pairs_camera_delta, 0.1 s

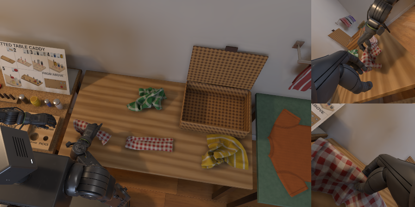R -336 137 1414, 14 0 99, 27 -96 -3, 6, tips 13 23 106, 19 42 105, 4 42 106, -11 40 103, -23 75 92. L -554 122 1356, 25 41 88, -96 21 18, 27, tips 13 -20 104, 17 -59 105, 3 -59 105, -10 -59 102, -23 -61 92. Base. Camera 1420, 1 -45 -89

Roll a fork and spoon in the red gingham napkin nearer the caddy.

R: position x=+0 y=-2 z=+0 rotation rx=+2.6 ry=+0.8 rz=-0.4 grip=-6 thumb thumb_x=+0 thumb_y=+19 thumb_z=-6 index index_x=-2 index_y=-9 index_z=-3 middle middle_x=+0 middle_y=-5 middle_z=-3 ring ring_x=+0 ring_y=-2 ring_z=-1 little little_x=+1 little_y=+0 little_z=+0 | L: position x=+0 y=+0 z=+0 rotation rx=+0.1 ry=-0.1 rz=+0.0 grip=+1 thumb thumb_x=+0 thumb_y=+1 thumb_z=+0 index index_x=+0 index_y=-1 index_z=+0 middle middle_x=+0 middle_y=+0 middle_z=+0 ring ring_x=+0 ring_y=+0 ring_z=+0 little little_x=+1 little_y=+1 little_z=+0 | base forward=+0 left=+0 turn_left=+0.0
